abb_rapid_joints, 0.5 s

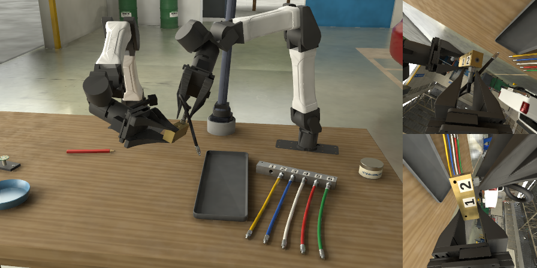R joints 15 27 91 10 31 51, 474 -22 1029, 17 93 -31, -4 32 94, 30. L joints 50 10 89 35 126 53, 417 -9 1056, 82 -7 -56, -15 93 -33, 25. Camera 1331 275 1420, -89 -23 -40, -26 97 1
T_ROB_R: MoveAbsJ [14.7,26.6,90.7,10.4,30.8,50.6], vmax, fine, tool0;
T_ROB_R: g_MoveTo 29.8;
T_ROB_L: MoveAbsJ [49.5,10.1,88.7,35.2,125.6,52.8], vmax, fine, tool0;
T_ROB_L: g_MoveTo 24.9;

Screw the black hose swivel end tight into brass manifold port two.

T_ROB_R: g_MoveTo 18.9;
T_ROB_L: MoveAbsJ [50.8,14.8,80.5,46.0,130.5,61.9], vmax, fine, tool0;
T_ROB_L: g_MoveTo 7.8;
